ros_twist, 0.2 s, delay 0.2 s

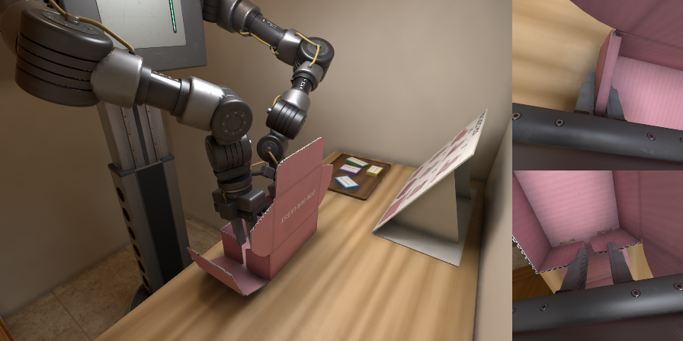R 528 -55 82, 18 2 -98, 98 12 18, 28. L 514 153 28, 43 5 -90, 12 -99 0, 10. Base. Camera 887 -367 488, -65 62 -45, 70 71 -3

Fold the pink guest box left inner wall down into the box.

right_twist: {linear: {x: -0.026, y: -0.014, z: 0.093}, angular: {x: -0.02, y: 0.16, z: 0.17}}
right_gripper: {position: 0.049}
left_twist: {linear: {x: 0.002, y: -0.001, z: 0.021}, angular: {x: 0.02, y: 0.00, z: -0.03}}
left_gripper: {position: 0.007}
cmd_vel: {linear: {x: 0.000, y: 0.000}, angular: {z: 0.00}}
